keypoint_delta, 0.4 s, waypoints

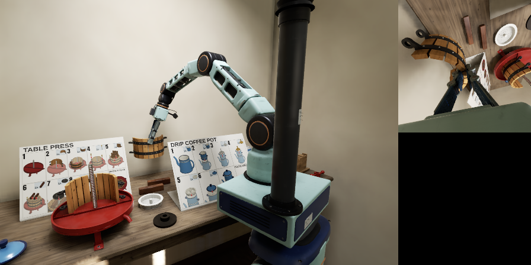R -263 241 1071, -36 92 -14, 37 0 -93, 11. Base. Camera 481, 0 19 98, 100 1 0

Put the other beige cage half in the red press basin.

R491354445504499488496499509 B500500500
